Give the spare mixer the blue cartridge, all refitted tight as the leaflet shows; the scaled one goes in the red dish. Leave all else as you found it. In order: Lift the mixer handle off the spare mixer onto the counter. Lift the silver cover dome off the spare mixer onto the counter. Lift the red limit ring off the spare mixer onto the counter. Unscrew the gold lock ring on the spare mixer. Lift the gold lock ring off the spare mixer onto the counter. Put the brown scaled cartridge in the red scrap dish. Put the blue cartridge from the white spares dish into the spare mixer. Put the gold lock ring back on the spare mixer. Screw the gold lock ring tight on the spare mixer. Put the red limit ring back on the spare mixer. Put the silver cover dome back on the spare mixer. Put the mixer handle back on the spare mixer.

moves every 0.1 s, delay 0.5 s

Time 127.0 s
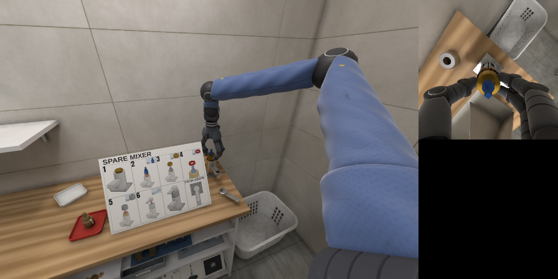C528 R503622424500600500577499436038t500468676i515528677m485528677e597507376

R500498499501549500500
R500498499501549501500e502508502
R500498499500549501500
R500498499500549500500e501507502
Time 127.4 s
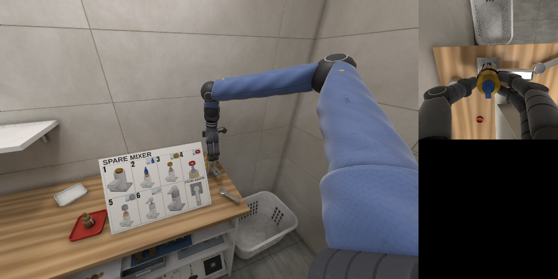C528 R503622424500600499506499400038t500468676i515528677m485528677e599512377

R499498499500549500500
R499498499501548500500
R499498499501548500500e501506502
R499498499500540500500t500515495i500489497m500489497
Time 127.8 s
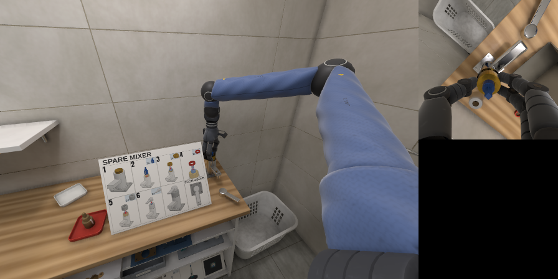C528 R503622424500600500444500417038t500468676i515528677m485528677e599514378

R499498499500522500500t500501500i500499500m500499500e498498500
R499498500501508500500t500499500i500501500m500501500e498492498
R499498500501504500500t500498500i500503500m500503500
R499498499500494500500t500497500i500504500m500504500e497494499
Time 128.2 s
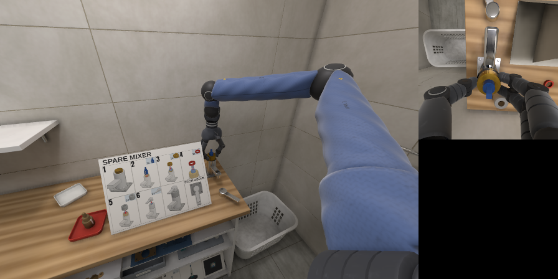C528 R504622424500600500401500485038t500468676i515529677m485528677e600518379

R500499499500473499500t500494500i500507500m500508500
R499498498501458499500t500494500i500507500e497493499
R500498498501453499500t500497500
R500497498500453500500e498493498
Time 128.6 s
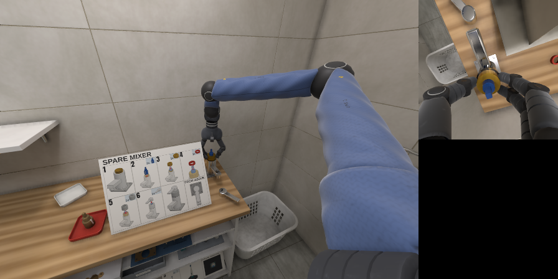C528 R503622424500600500400500507043t500465676i515531678m485530678e600516378

R500498499500453500500m500501500
R500498499501453499500
R499499499501453499500e496496500
R499498499500453499500
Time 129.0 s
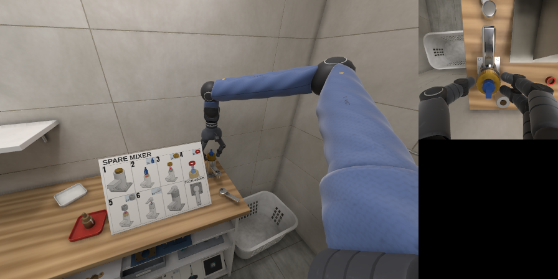C528 R503622424500600501411500455056t500460676i515538678m485537678e599512377

R499498498500454499500e497492498
R500498498500456500500
R500498499500456500500e501503501
R500499499501455499500
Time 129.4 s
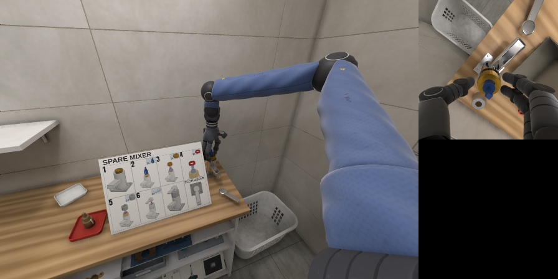C528 R504622424500600500461500408056t500460676i515539678m485538678e598509376

R500499499501454499500
R499498499500453500500e497493498
R500498498500453500500
R500497498501452499500
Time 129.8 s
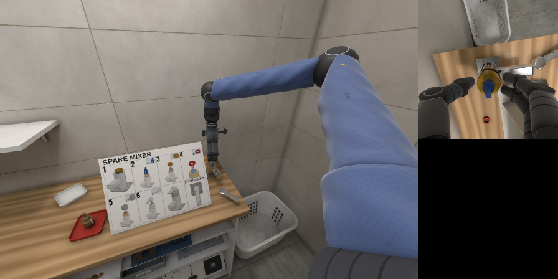C528 R504622424500600500529500404056t500460676i515539678m485538678e597507376

R499498498501451499500e495492498
R499499499500451499500
R500498499500451500500e496492498
R500498499500451500500
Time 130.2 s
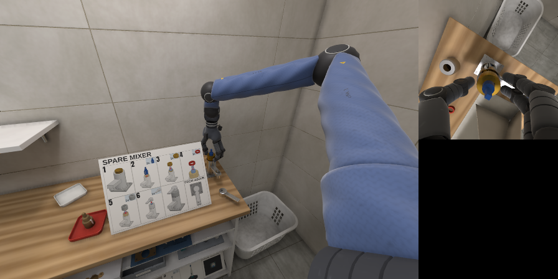C528 R504622424500600500584500446056t500460676i515539678m485538678e596504375

R500498498500451499500
R500498498500451499500e494491497
R499498499500451500500
R499498499500461500500t500507500i500493500m500493500
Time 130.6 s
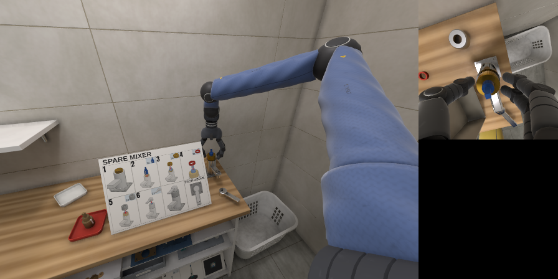C528 R504622424500600500599500517056t500460676i515539678m485538678e594500373

R500498499t500512500i500489500m500488500
Rt500512500i500489500e503507503
Rt500501500i500498500m500499500
Rt500506498i500499499m500499499
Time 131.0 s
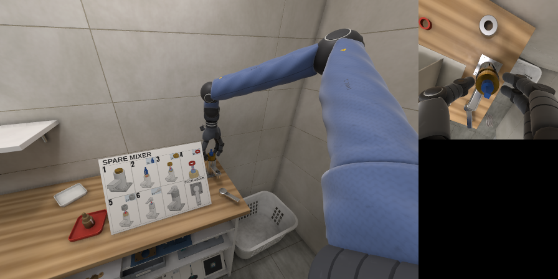C528 R503622424500600500561500579056t500460676i515539678m485538678e592495372

Rt500517494i500492497m500491496
R500499499t500527490i500484495m500483494
R500499499501510500500t500527490i500484495m500483495e506515506
R500498500501529500500t500528490i500483495m500481495e510524509
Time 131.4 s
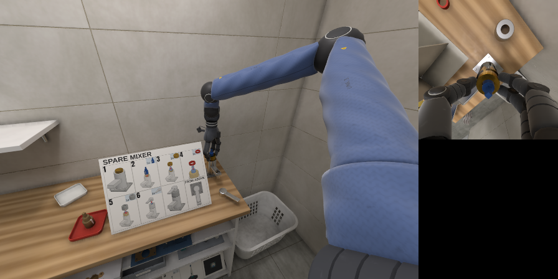C528 R503622424500600500548500588042t500466677i515529678m485530678e592496372

R501498500500543501500
R501498500500548501500
R500498499500549500500
R500498499500549500500e501510504
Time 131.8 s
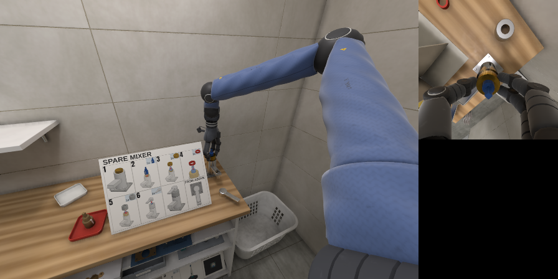C528 R503622424500600500549500587039t500467676i515528677m485529677e592496372

R500498499500549501500
R500498499500547501500e503510503
R501498499500545501500e500503501
R500498499500546501500
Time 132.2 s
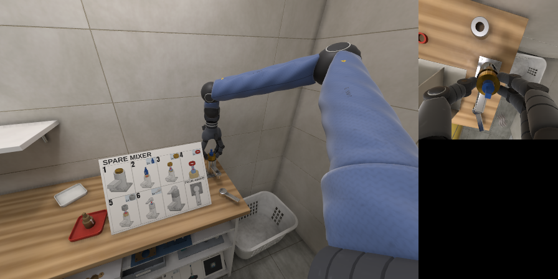C528 R503622424500600500594500534038t500468676i515527677m485528677e596505375

R500498499500547501500e503508502
R500498499500547501500
R500498499500548501500e503509502
R500498499501548501500
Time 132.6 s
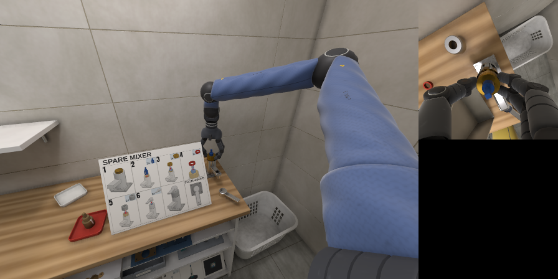C528 R503622424500600500596500473038t500468676i515527677m485528677e597507376

R499498499501548501500
R499498499501548501500e503509503
R499498499501548501500
R499498499501547500500
